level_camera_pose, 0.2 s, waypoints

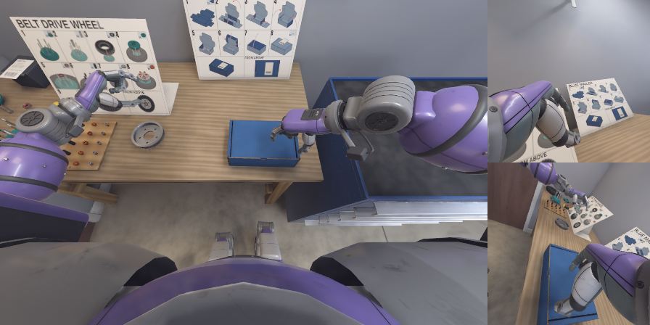R 123 394 234, -4 100 3, -88 -5 47, 45, tips 15 6 124, 15 87 126, 6 44 74, -10 41 66. L -330 361 402, 62 60 51, -8 69 -72, 30, tips 15 -16 125, 15 -77 125, 6 -43 75, -10 -40 67. Base. Head 0 66. Camera 538, 0 91 41, 100 0 0
R531599308496600503412495547045t500500500i500500500m500500500r500500500 L417590350562560551492569428030t500500500i500500500m500500500r500500500 B500500500 E500500

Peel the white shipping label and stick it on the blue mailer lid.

R531599308496600502412495547045 L418590350562560551492569428029 B504524500
